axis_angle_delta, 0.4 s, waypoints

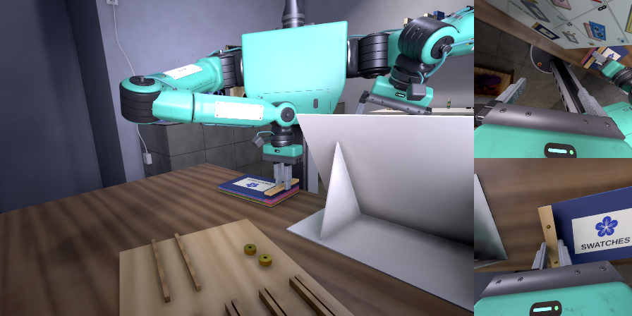R 281 -23 46, 1 0 -100, -50 -87 -1, 21. L 343 218 206, -40 -23 -89, -20 -92 33, 110. Base. Camera 1034 52 312, -94 -27 -23, -26 96 -7

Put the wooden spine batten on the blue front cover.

right position: 0.1 0.1 -0.3; rotation: -0.19 -0.98 0.01 0.4; gripper: 0.0
base: 0.0 0.0 0.0
